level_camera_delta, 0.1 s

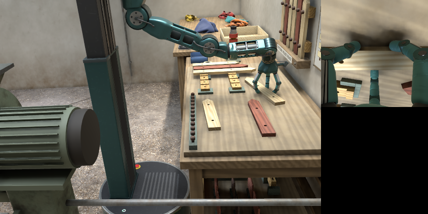R 477 599 1422, 0 100 0, -36 0 -93, 65, tips 0 -39 153, 35 20 153, -38 22 153. Base. Camera 1401, -4 42 91, 100 9 0

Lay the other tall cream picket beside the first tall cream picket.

R500500500500500500484t500496500i489494499m499500499 B500500500
